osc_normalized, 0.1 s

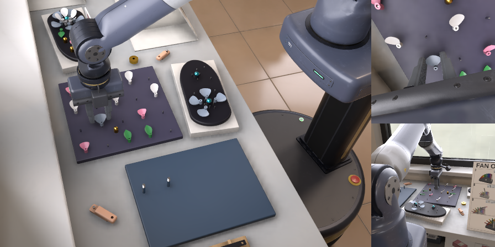R 686 -67 33, 0 -1 -100, -99 14 0, 28. Base. Camera 863 580 815, -35 -53 -77, -88 47 7

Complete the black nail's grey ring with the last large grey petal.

[-0.010, 0.009, 0.066, 0.000, -0.002, -0.028, 1.00, 0.000, 0.000, 0.000]
